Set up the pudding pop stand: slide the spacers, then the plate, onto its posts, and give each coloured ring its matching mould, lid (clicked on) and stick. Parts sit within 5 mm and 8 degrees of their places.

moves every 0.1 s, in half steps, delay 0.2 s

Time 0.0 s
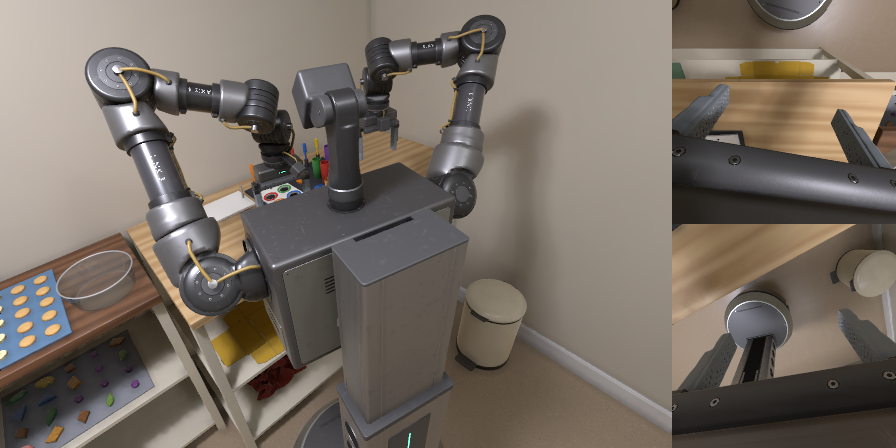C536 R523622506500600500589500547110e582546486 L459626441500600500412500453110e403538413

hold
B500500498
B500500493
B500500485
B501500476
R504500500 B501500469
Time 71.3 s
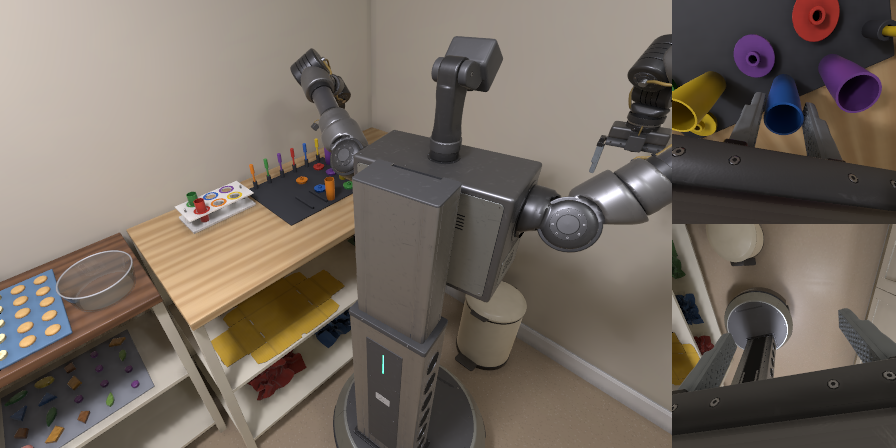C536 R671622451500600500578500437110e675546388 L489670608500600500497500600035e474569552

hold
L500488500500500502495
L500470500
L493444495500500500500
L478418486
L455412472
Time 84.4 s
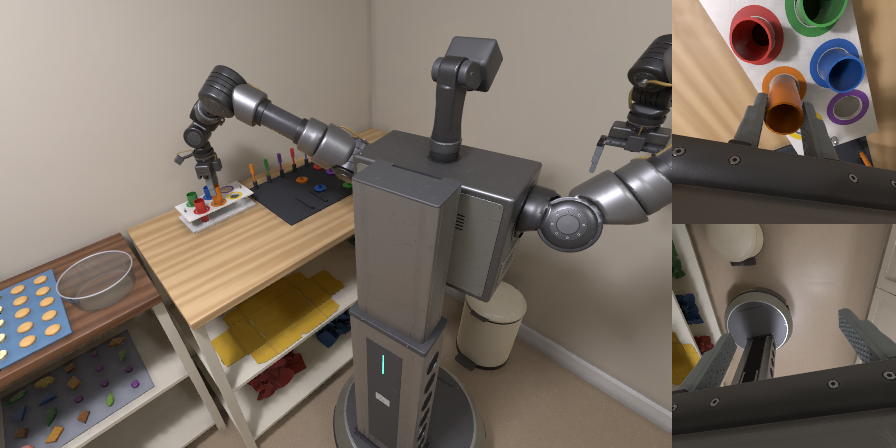C536 R671622451500600500578500437110e675546388 L380662529500600500497500600035e422564487

L500512500
L500504500
hold
hold
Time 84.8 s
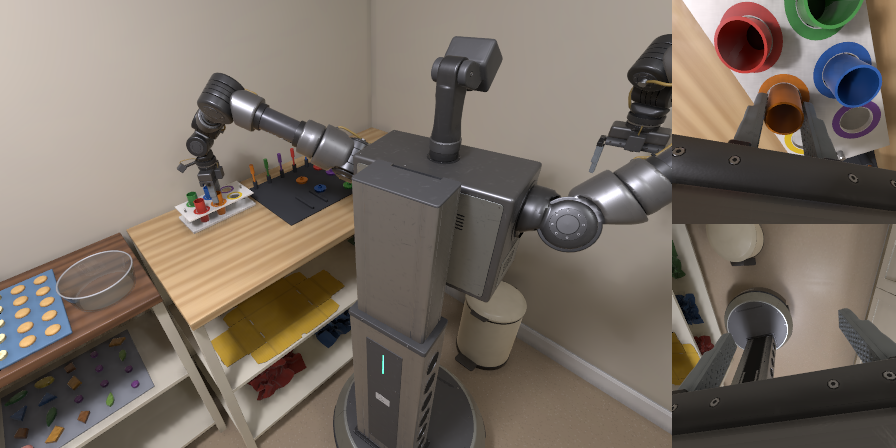C536 R671622451500600500578500437110e675546388 L380668529500600500497500600035e420568488

L500502500500500500519
hold
hold
hold
hold
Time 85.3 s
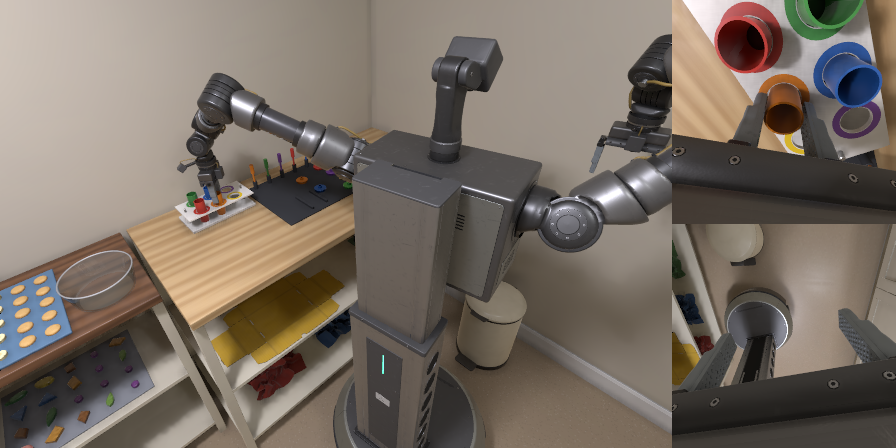C536 R671622451500600500578500437110e675546388 L380668529500600500497500600043e420568488

hold
L500496500
L500480500
L502460500
L507430505
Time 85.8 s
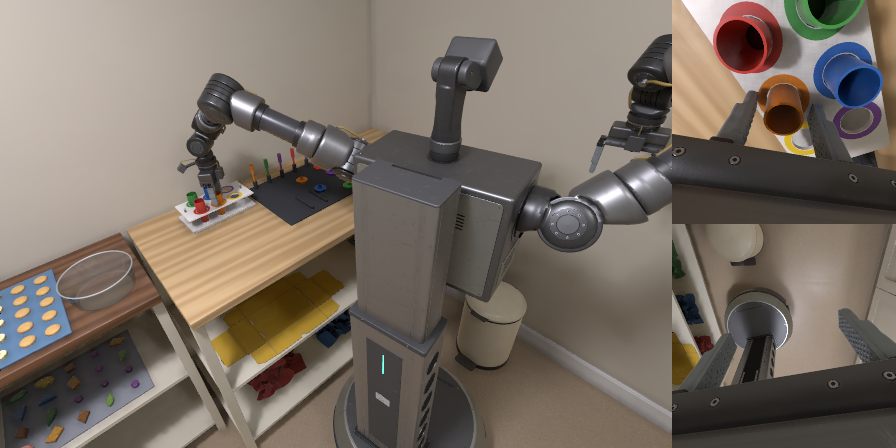C536 R671622451500600500578500437110e675546388 L380669529500600500497500600054e420568488

L517406512500500500503
L533398529
L549406543
L562428560
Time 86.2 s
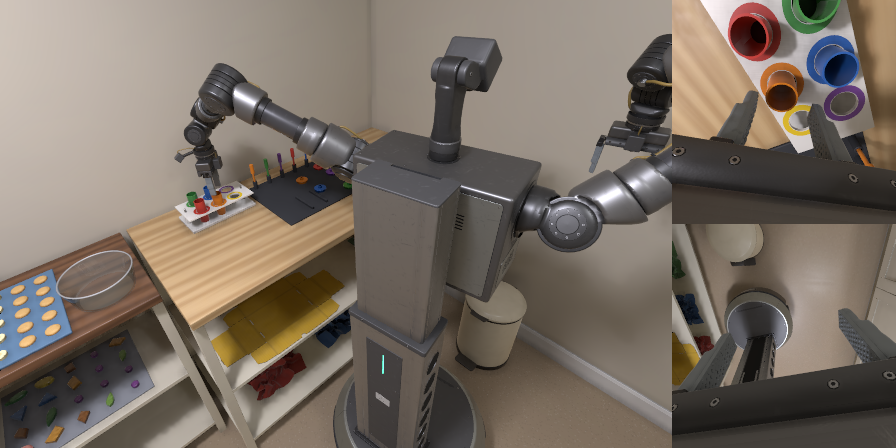C536 R671622451500600500578500437110e675546388 L380659530500600500497500600054e424560487

L573450571
L582474578
L585488582
L587500582
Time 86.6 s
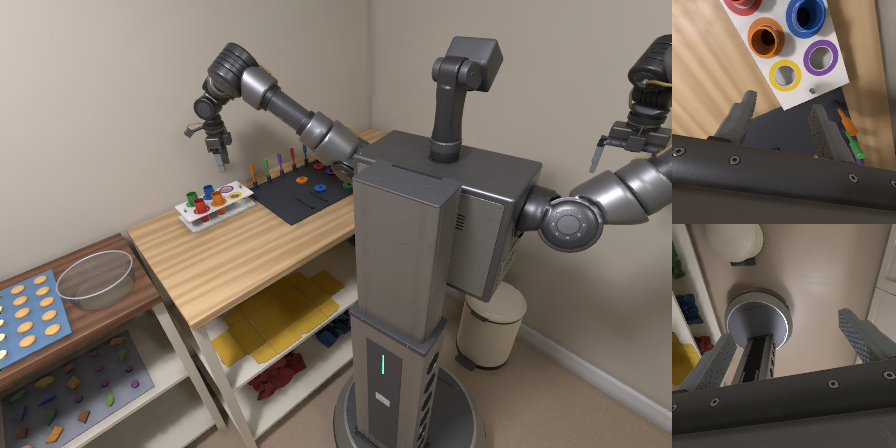C536 R671622451500600500578500437110e675546388 L391642539499600500497500600057e432551491

L587506582
L584508580
L584510580
L585510582
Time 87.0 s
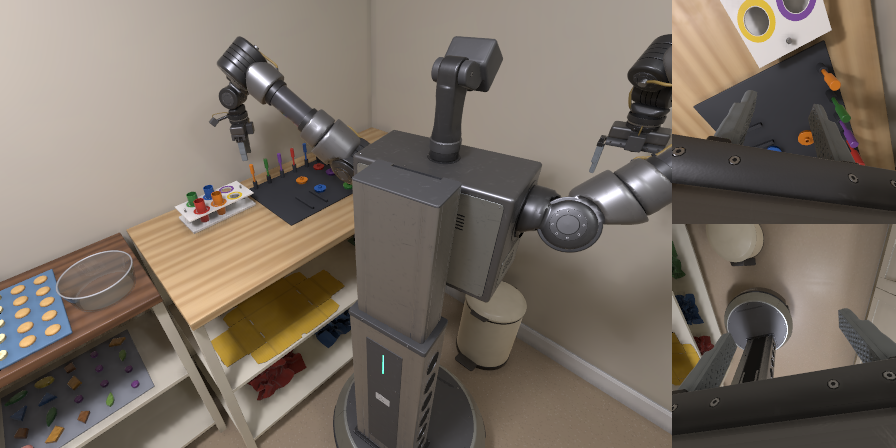C536 R671622451500600500578500437110e675546388 L410640557499600500497500600057e436550500

L585510582
L584510580
L586510580
L587508582
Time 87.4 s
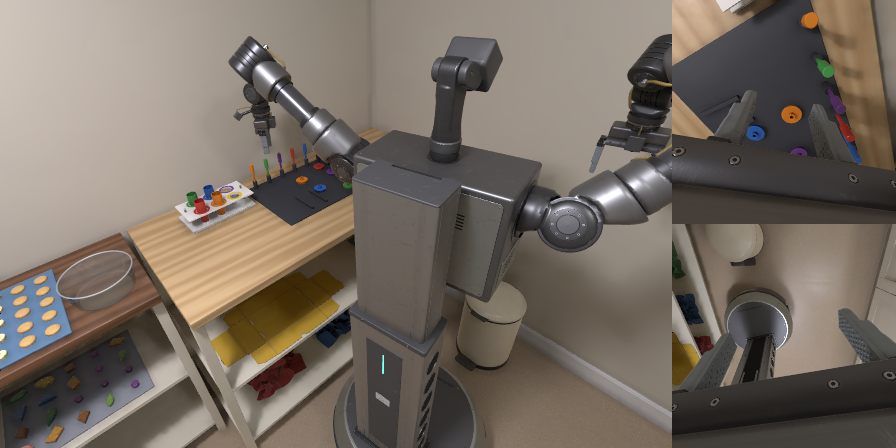C536 R671622451500600500578500437110e675546388 L427642573499600500497500600057e440552512

L587510582
L585508582
L585510582
L584512580
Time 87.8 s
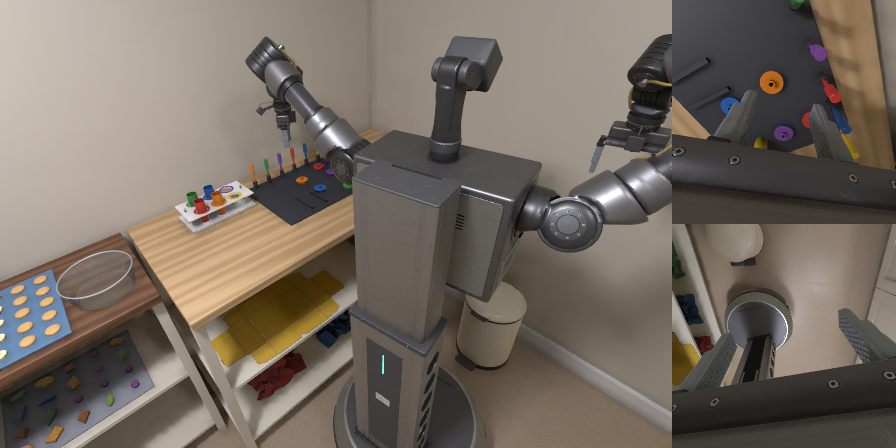C536 R671622451500600500578500437110e675546388 L444644588499600500497500600057e449555526

L584514580
L584518580
L582526580
L578540575
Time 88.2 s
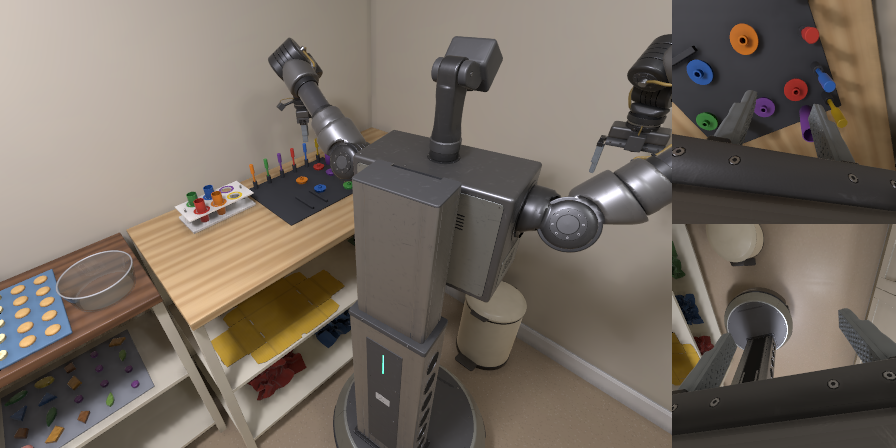C536 R671622451500600500578500437110e675546388 L461646604500600500497500600057e463559541

L567554564
L542554542
L518546520
L505524508
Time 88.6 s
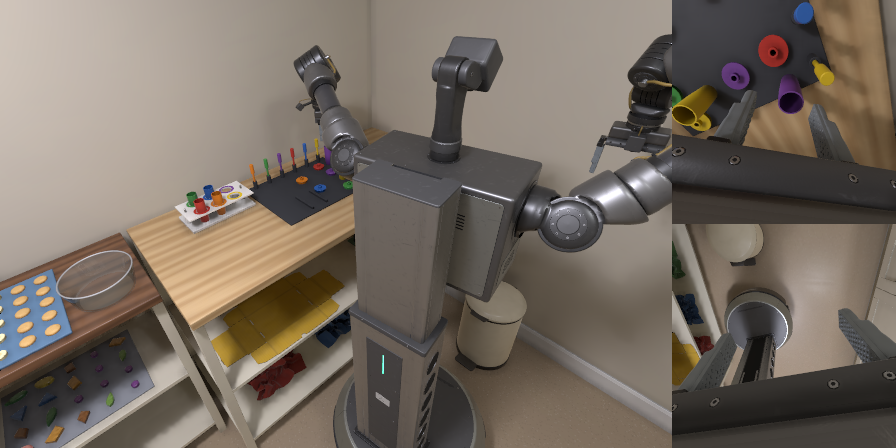C536 R671622451500600500578500437110e675546388 L477654619499600499497501600057e478568553

L500508500
hold
hold
hold
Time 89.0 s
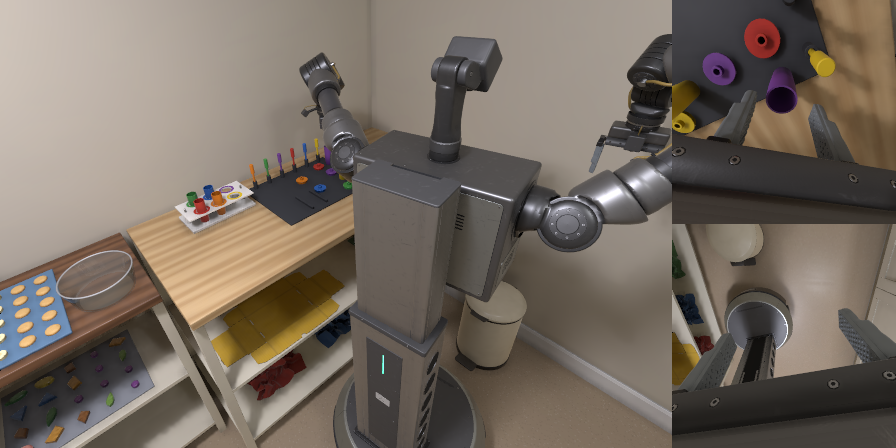C536 R671622451500600500578500437110e675546388 L479660621500600500497500600057e480573556

L500514500
L502530498
L502540498
L502540500
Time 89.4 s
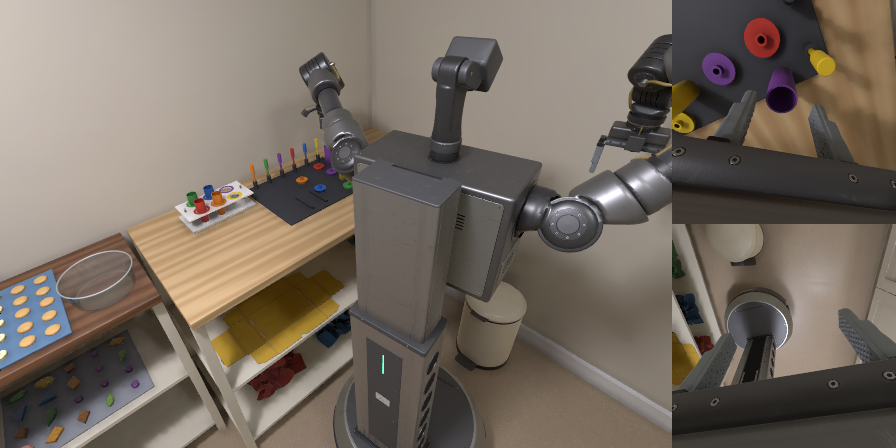C536 R671622451500600500578500437110e675546388 L479661621500600500497500600057e480573556

L500532500
L500522498
L500510498
L500504498
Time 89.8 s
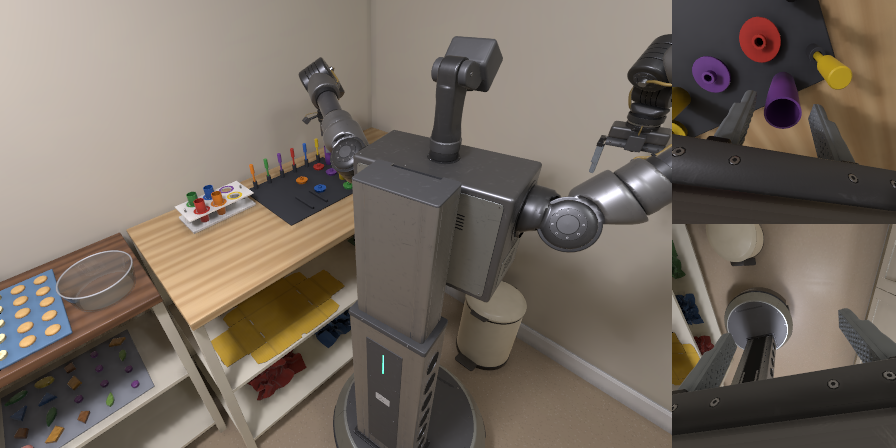C536 R671622451500600500578500437110e675546388 L479669621500600500497500600057e479577557

L500500500
L500500500500500500474
hold
hold
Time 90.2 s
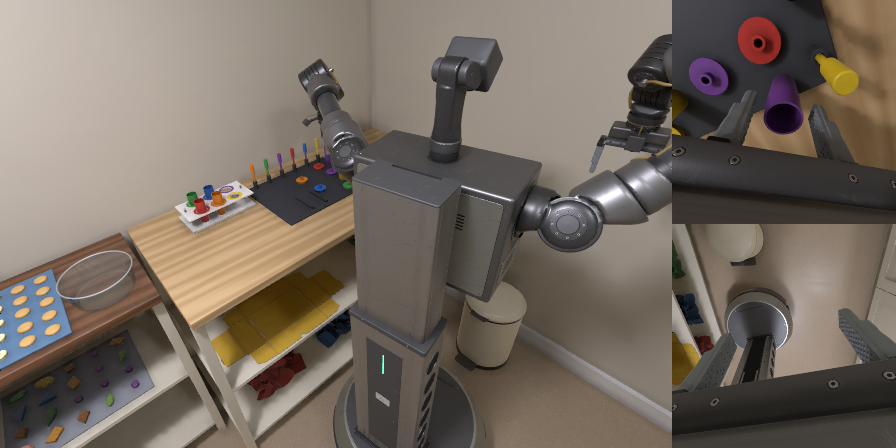C536 R671622451500600500578500437110e675546388 L479670621500600500497500600057e479578558

hold
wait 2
L500496500500500500494
L500482500
L500460500
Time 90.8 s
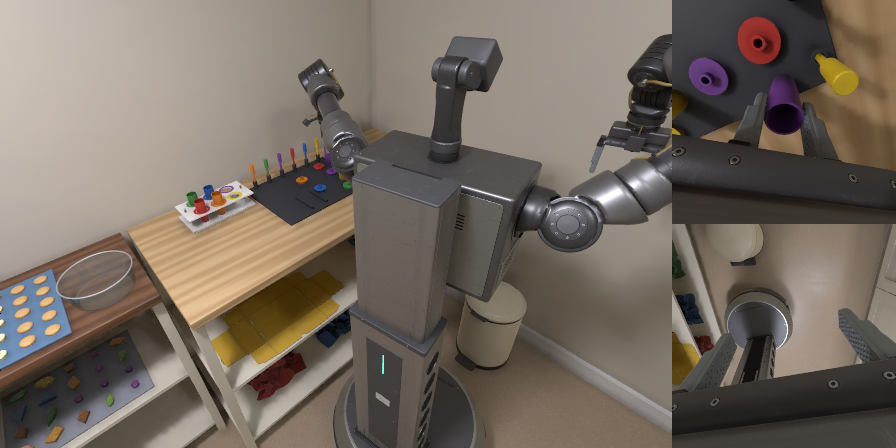C536 R671622451500600500578500437110e675546388 L479670621500600500497500600035e479578558

L496428496
L487402489
L467398475
L448408459
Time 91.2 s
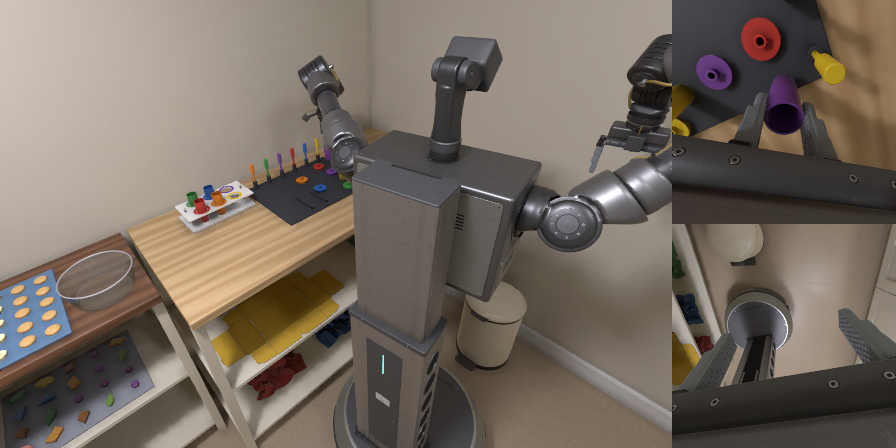C536 R671622451500600500578500437110e675546388 L479663621500600500497500600035e479573556

L428428447
L416444440
L409462435e440458442
L407474431
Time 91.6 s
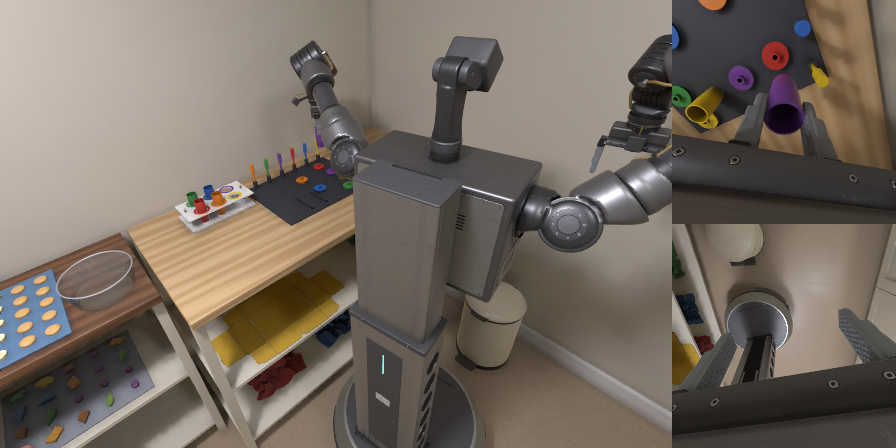C536 R671622451500600500578500437110e675546389 L470644614500600501497499600035e473561548

L404482429
L404488429
L402492429
L402492429
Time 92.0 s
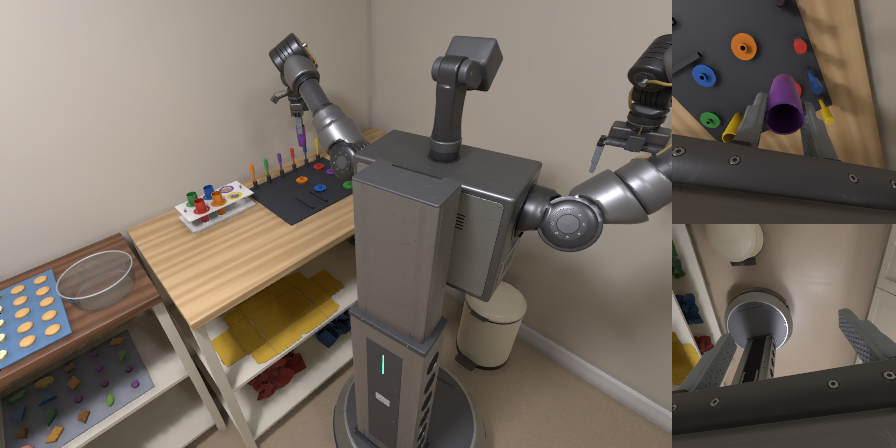C536 R671622451500600500578500437110e675546389 L452638601500600501497499600035e460555536

L402492429
L402490429
L404490429
L405490431
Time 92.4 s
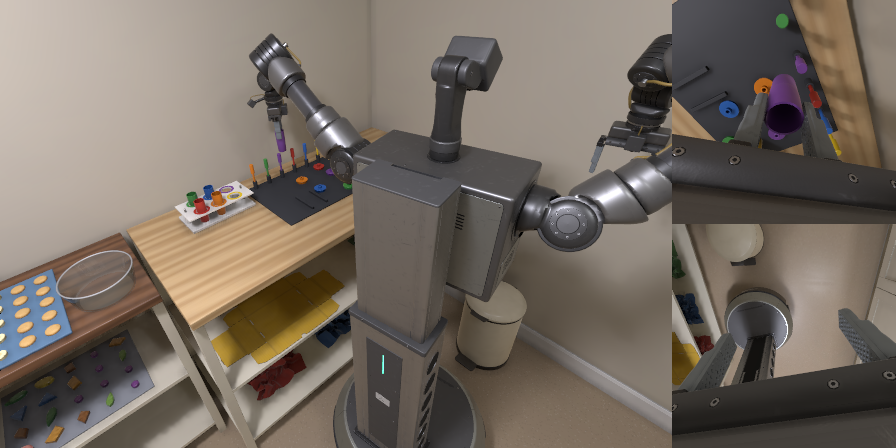C536 R671622451500600500578500437110e675546388 L432637588500600500497500600035e449553525

L405490431
L405492431
L405498431
L402506429
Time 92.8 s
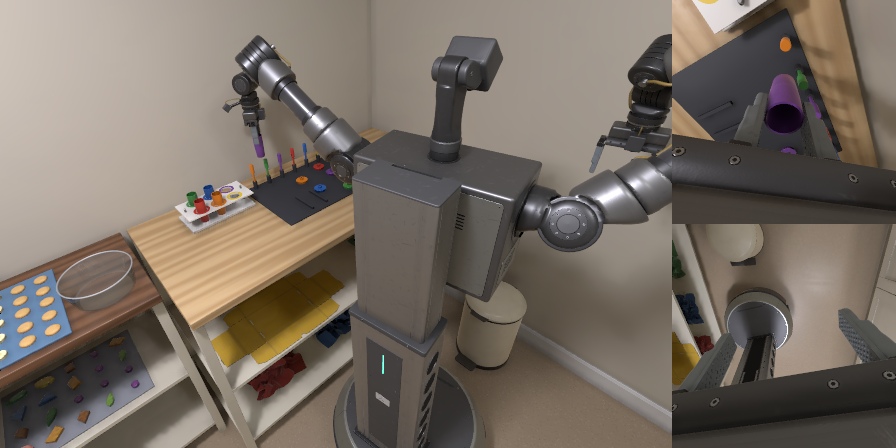C536 R671622451500600500578500437110e675546388 L413635574500600500497500600035e442552515

L407520431
L411536437
L426560447
L444578461
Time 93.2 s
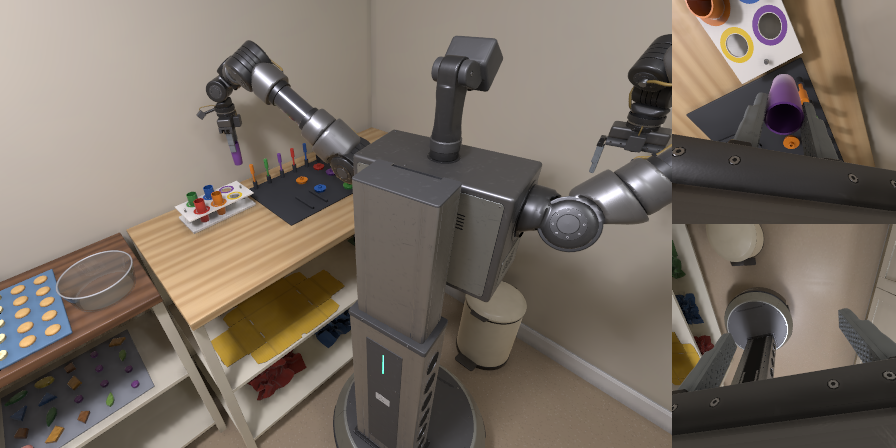C536 R671622451500600500578500437110e675546388 L394636560500600500497500600035e436554509

L468576477
L485556491
L498528498
hold
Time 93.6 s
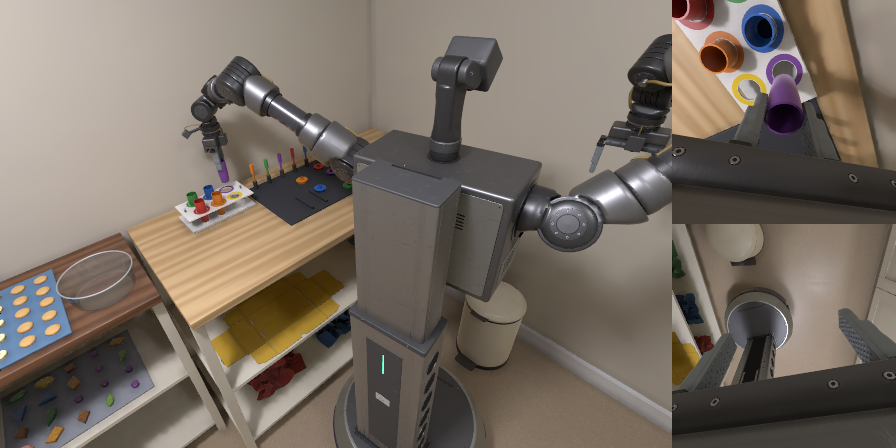C536 R671622451500600500578500437110e675546388 L382649552500600500497500600035e428563506

hold
hold
L500500500
L500506500
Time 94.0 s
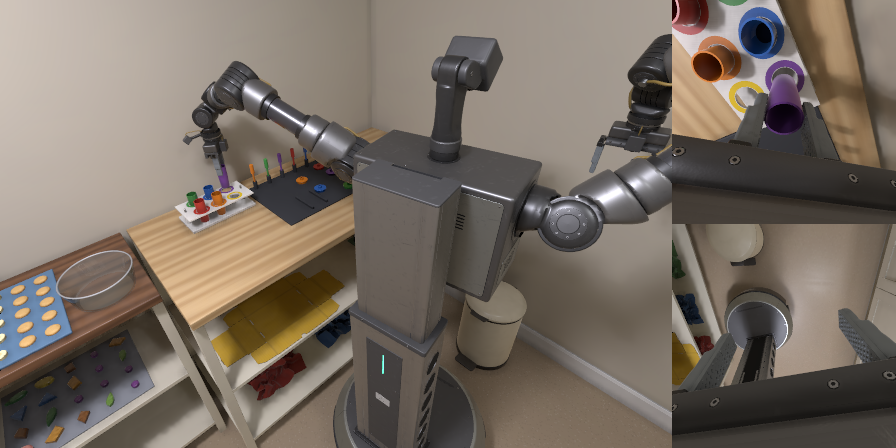C536 R671622451500600500578500437110e675546388 L382653552500600500497500600035e427565506

L498516502
L498528502
L498542500
L500550500
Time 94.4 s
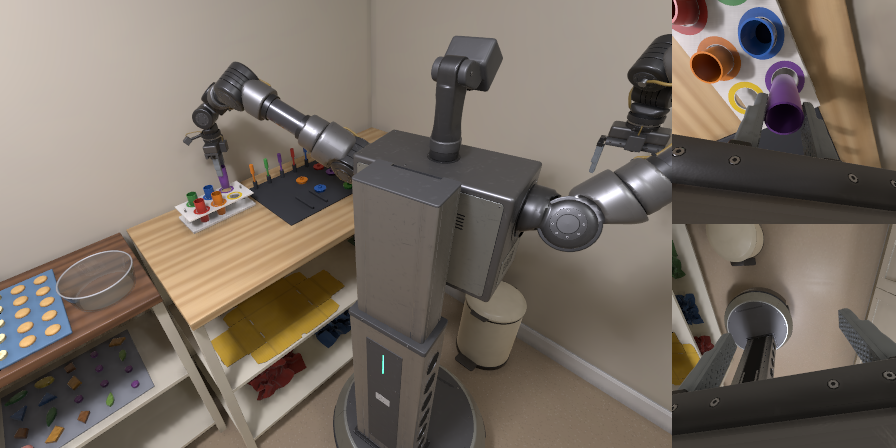C536 R671622451500600500578500437110e675546388 L381654552500600500497500600035e427566506

L500554500
L500548500
L500534500
L502518500
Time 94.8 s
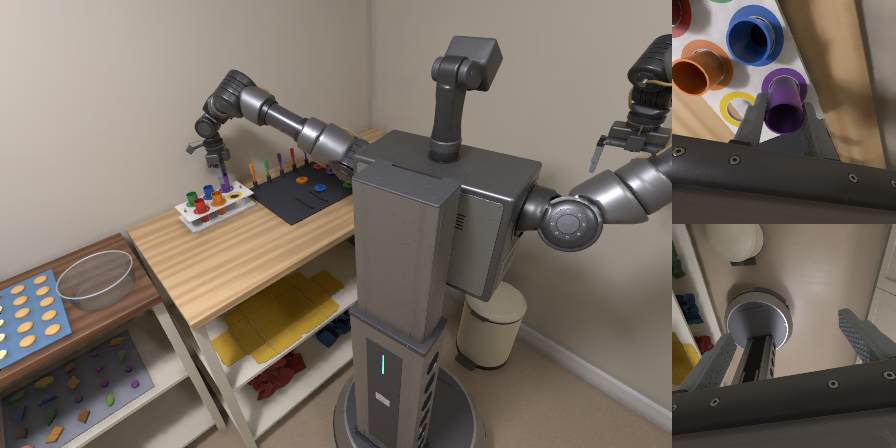C536 R671622451500600500578500437110e675546388 L381664552500600500497500600035e424571507

L500506500
hold
hold
hold
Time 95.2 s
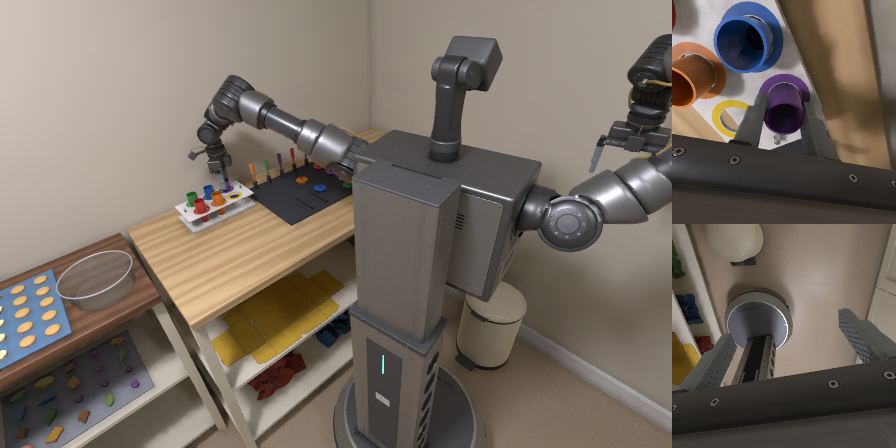C536 R671622451500600500578500437110e675546388 L381668552500600500497500600035e423574507

L500502500500500500519
hold
hold
hold
L500496500
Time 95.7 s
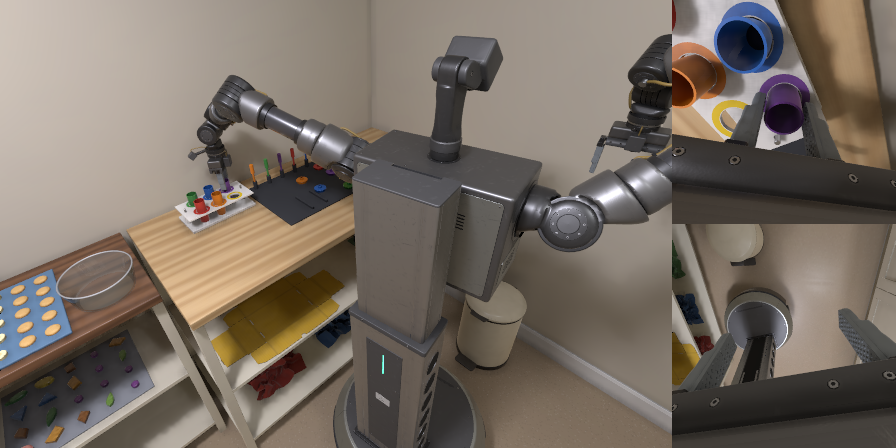C536 R671622451500600500578500437110e675546388 L381668552500600500497500600039e423574507

L500478500
L504456500
L516426502
L535408509500500500503
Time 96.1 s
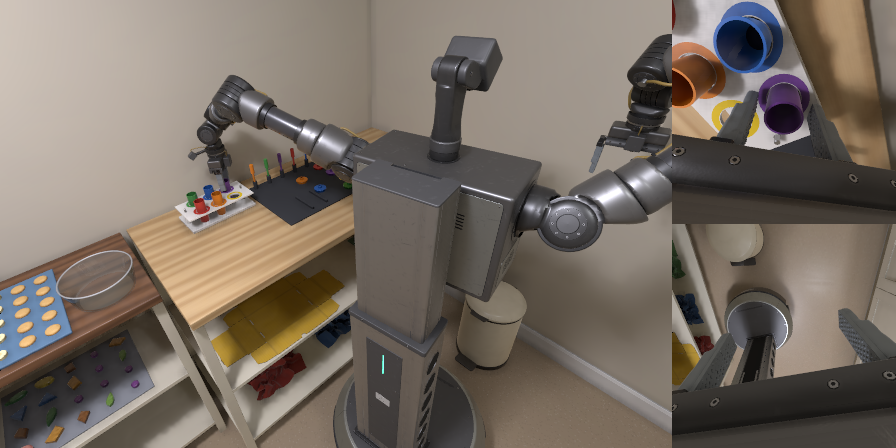C536 R671622451500600500578500437110e675546388 L381667552500600500497500600054e423573507

L566424519
L595454529
L612484535
L616500537
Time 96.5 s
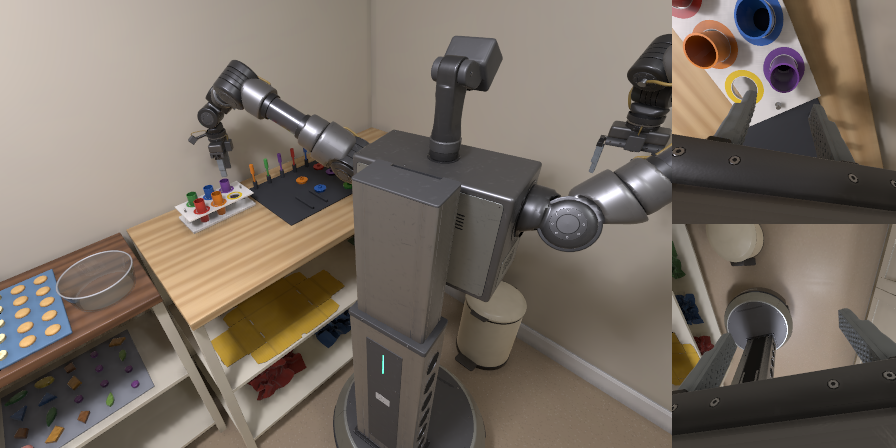C536 R671622451500600500578500437110e675546389 L388652554500600500497500600057e428563505

L616508535e513486507
L618508534
L620508534
L620508536
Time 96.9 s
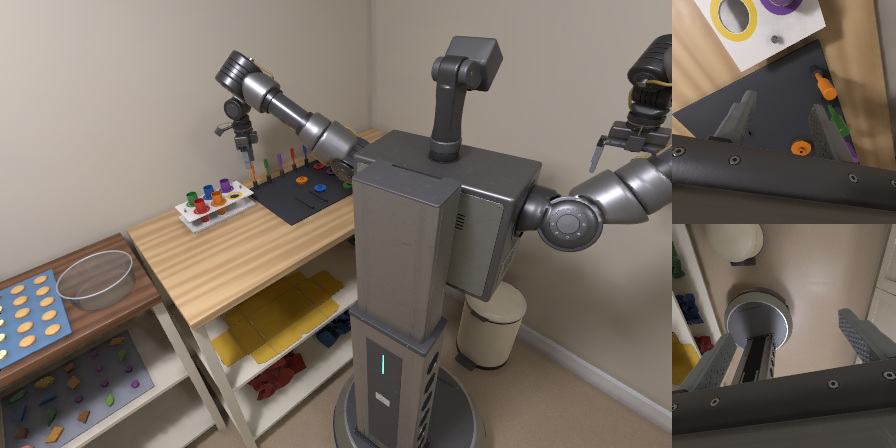C536 R671622451500600500578500437110e675546389 L410651561499600500497500600057e431558504

L618508536
L618508536
L620508536
L618508534
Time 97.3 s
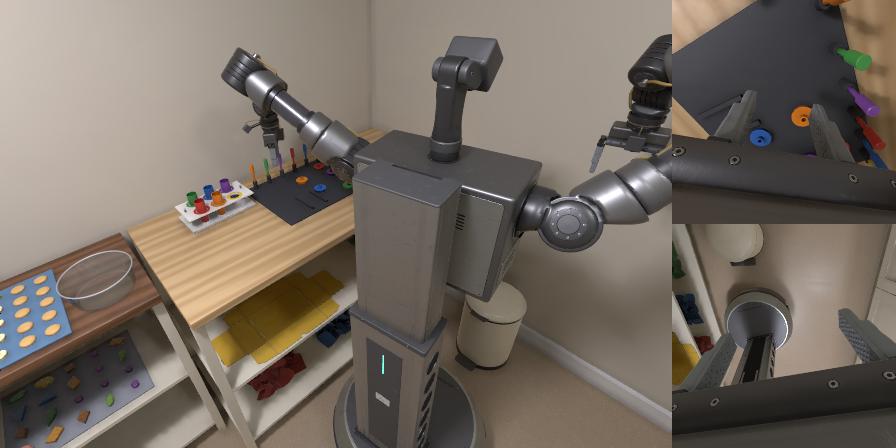C536 R671622451500600500578500437110e675546388 L431652567499600500497500600057e434558509

L620508536
L620508536
L618510536
L618510536e559504568
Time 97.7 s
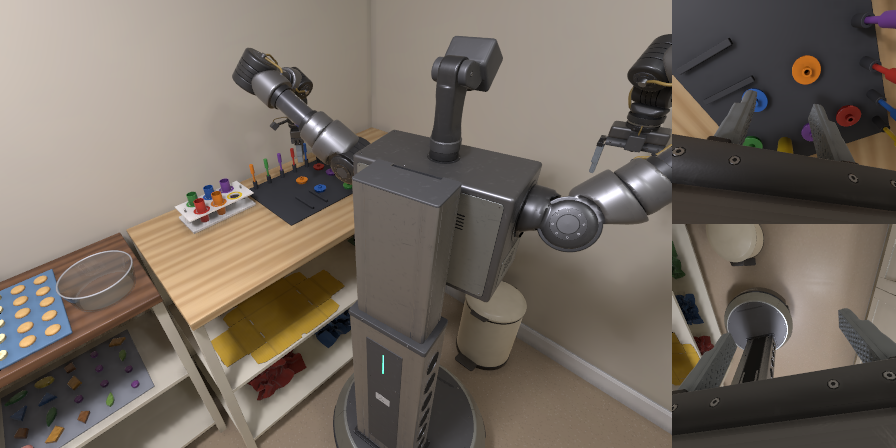C536 R671622451500600500578500437110e675546389 L458654574499600500497500600057e439560520

L620514536e569500567
L614516535e575498563
L587520525
L556522516
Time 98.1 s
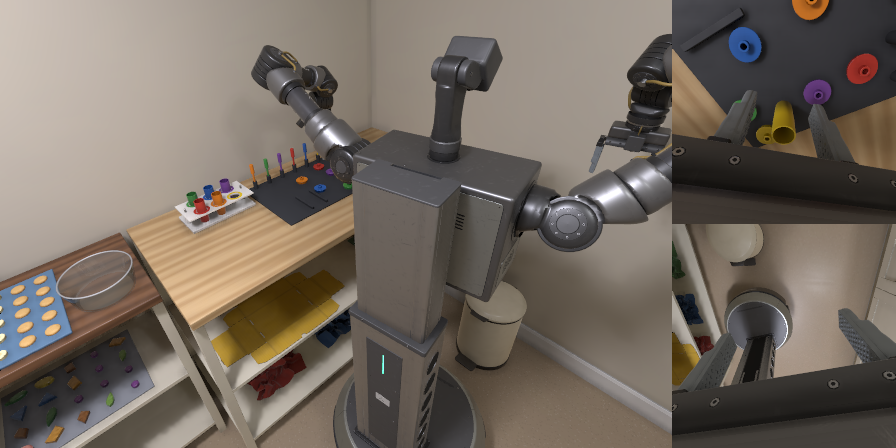C536 R671622451500600500578500437110e675546389 L478656580499600500497500600057e450561533

L527516507
L508506503
hold
hold
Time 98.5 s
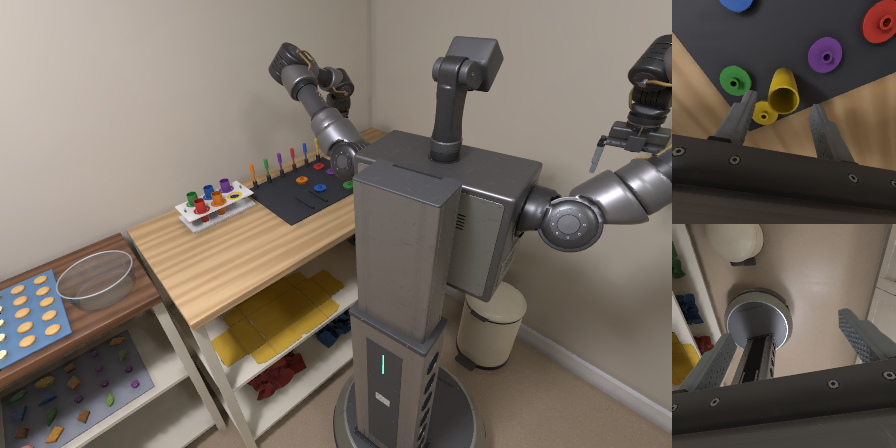C536 R671622451500600500578500437110e675546388 L494660585499600500497500600057e460562541

hold
L500514500
L500528500
L500540498
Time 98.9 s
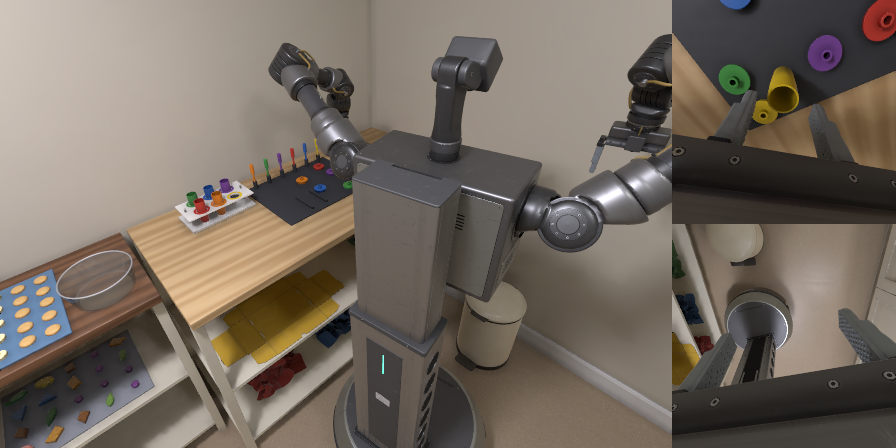C536 R671622451500600500578500437110e675546388 L494660585500600500497500600057e459562541

L500540498
L500532500
L500522500
hold
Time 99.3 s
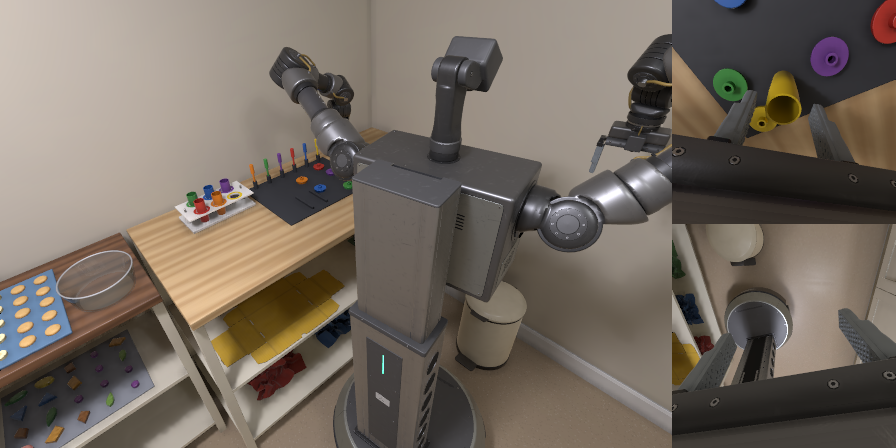C536 R671622451500600500578500437110e675546388 L494667585500600500497500600057e459566543

L500504498
hold
L500500500500500500474
hold
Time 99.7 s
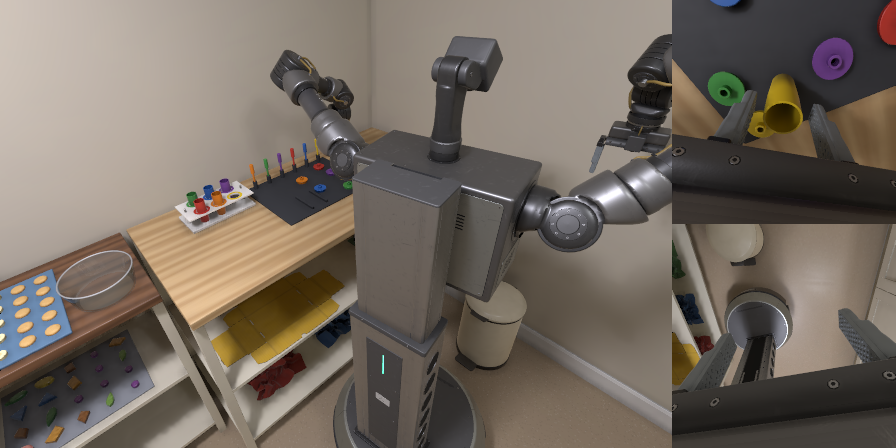C536 R671622451500600500578500437110e675546388 L494670585500600500497500600057e459567544

hold
hold
hold
hold
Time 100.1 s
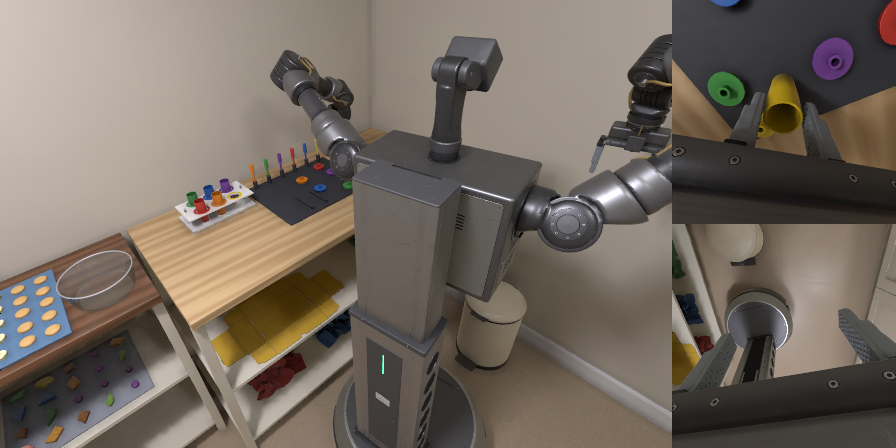C536 R671622451500600500578500437110e675546388 L494670585500600500497500600036e459567544

L500490498
L500474498500500500494
L491462495
L479456490
L452460479
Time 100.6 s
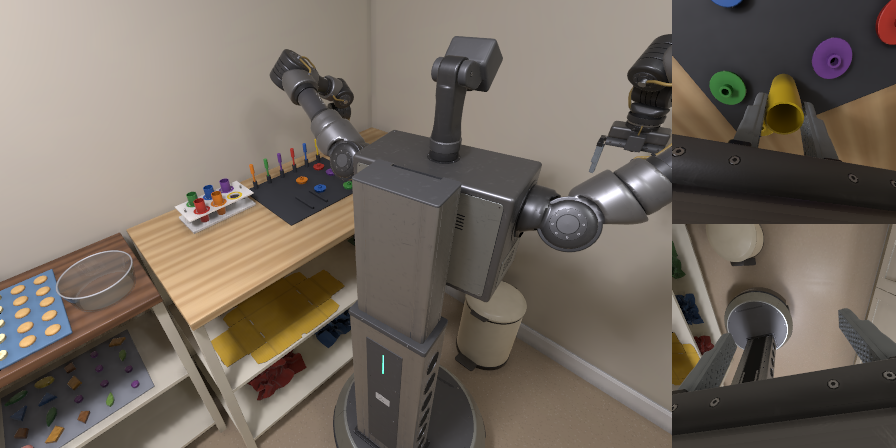C536 R671622451500600500578500437110e675546388 L494668585500600500497500600035e459566543

L422468466
L403478455
L394482450e428494427
L393484451e440488424
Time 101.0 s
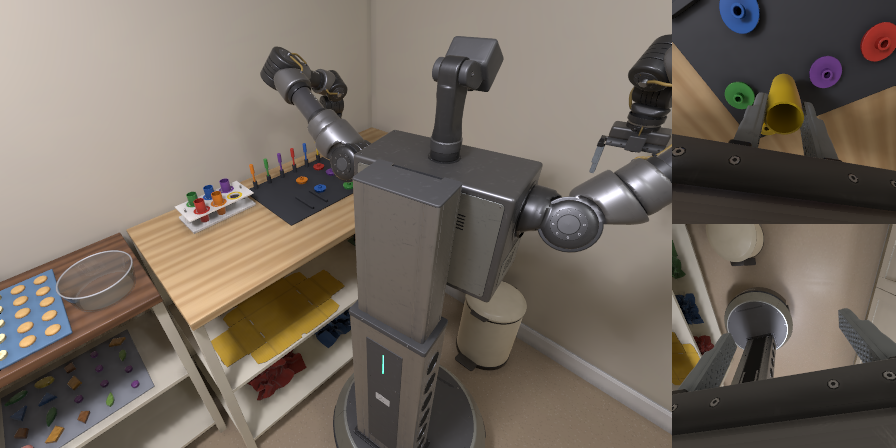C536 R671622451500600500578500437110e675546388 L488661582500600500497500600035e451564536

L393486451e452482422
L393488451
L393488451
L393488451
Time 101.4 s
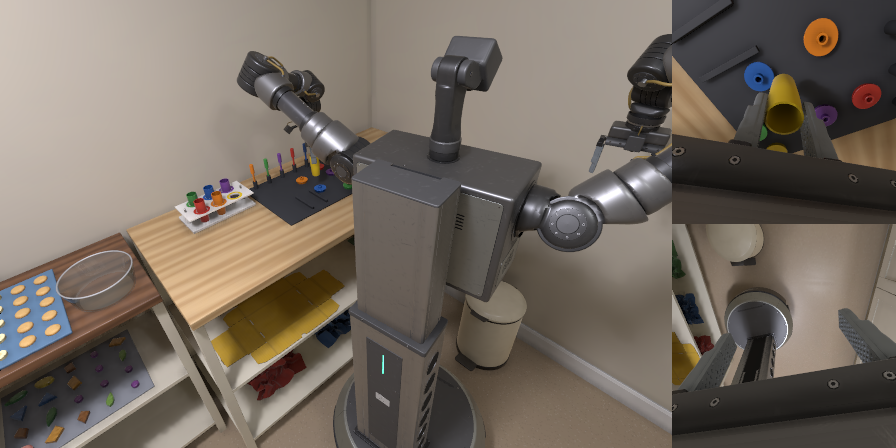C536 R671622451500600500578500437110e675546388 L465657572500600500497500600035e438562521

L391488451
L393486452
L395486452
L393488451
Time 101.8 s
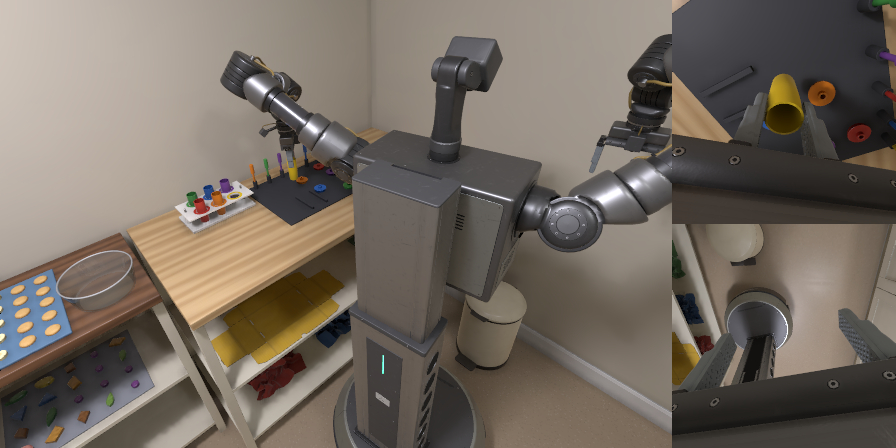C536 R671622451500600500578500437110e675546388 L444655562500600500497500600035e432559506

L393488451
L393488451
L393490451
L393494452
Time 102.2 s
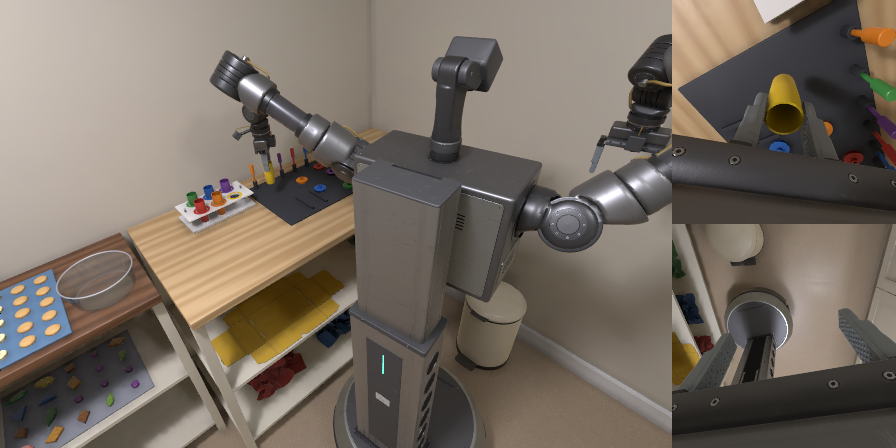C536 R671622451500600500578500437110e675546388 L425653554500600500497500600035e429556495

L397496454
L412502461
L437510470
L464512484
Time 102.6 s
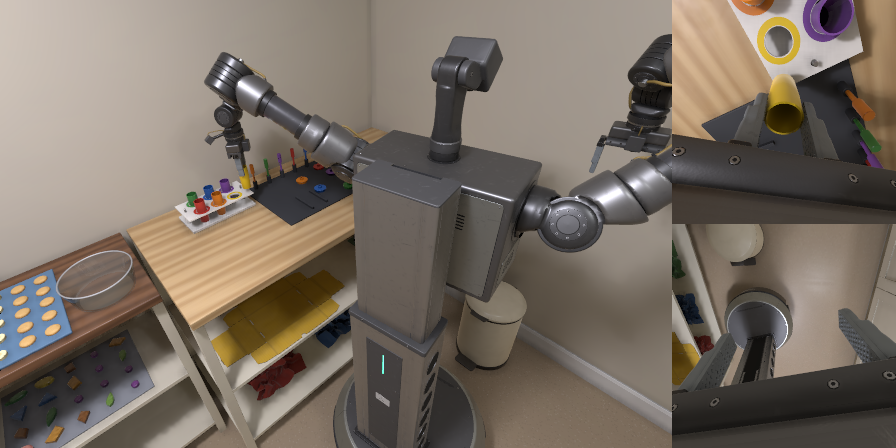C536 R671622451500600500578500437110e675546388 L401651544500600500497500600035e427557490

L485508493
hold
hold
L500498500
